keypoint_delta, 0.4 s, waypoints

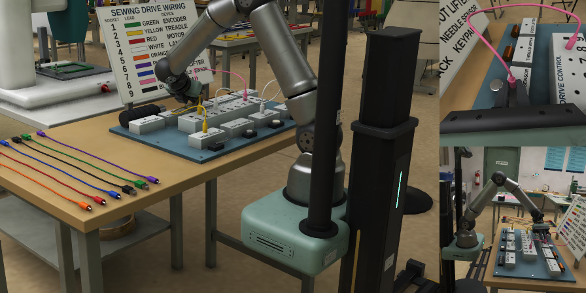R -71 479 1746, 35 60 72, 89 4 -46, 13. Base. Camera 539, 0 34 94, 100 -1 0

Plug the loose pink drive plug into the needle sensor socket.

R498510497515487502493486513 B500500500
